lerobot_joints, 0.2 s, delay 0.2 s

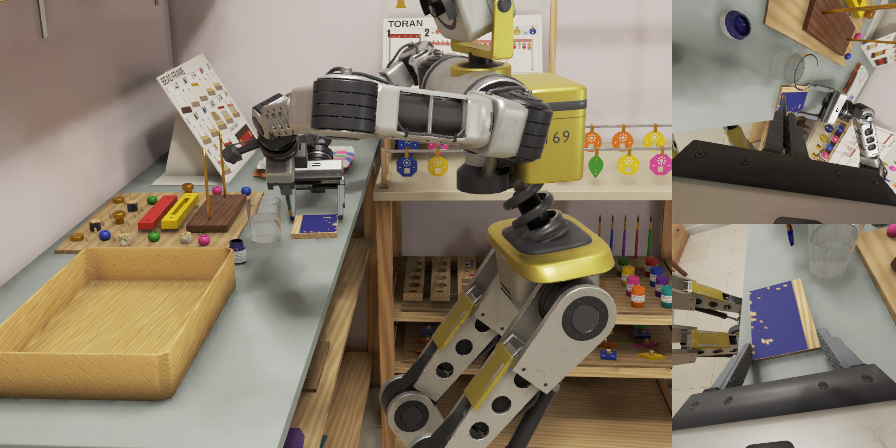R joints 85 99 -113 115 -47 52 -92, 301 -301 17, 13 73 -67, 98 -18 0, 89. L joints 105 22 -106 104 -57 40 56, 377 -92 140, -11 -65 -75, -13 -74 66, 5. Torso joints 317. Base. Camera 506 1539 591, -13 -94 -31, -99 14 -4
{"right_j1.pos": 84.5, "right_j2.pos": 98.6, "right_j3.pos": -112.7, "right_j4.pos": 115.3, "right_j5.pos": -46.8, "right_j6.pos": 51.7, "right_j7.pos": -91.7, "right_grip.pos": 81, "left_j1.pos": 104.6, "left_j2.pos": 22.0, "left_j3.pos": -105.7, "left_j4.pos": 103.7, "left_j5.pos": -57.1, "left_j6.pos": 39.7, "left_j7.pos": 56.4, "left_grip.pos": 5, "t1.pos": 317.3, "forward.pos": 0.0, "left.pos": 0.0, "turn_left.pos": 0.0}

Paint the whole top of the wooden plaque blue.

{"right_j1.pos": 84.5, "right_j2.pos": 98.7, "right_j3.pos": -112.7, "right_j4.pos": 115.3, "right_j5.pos": -46.9, "right_j6.pos": 51.7, "right_j7.pos": -91.7, "right_grip.pos": 72, "left_j1.pos": 112.9, "left_j2.pos": 13.3, "left_j3.pos": -105.5, "left_j4.pos": 89.0, "left_j5.pos": -53.4, "left_j6.pos": 59.3, "left_j7.pos": 56.1, "left_grip.pos": 0, "t1.pos": 317.3, "forward.pos": -0.3, "left.pos": 0.0, "turn_left.pos": 0.0}
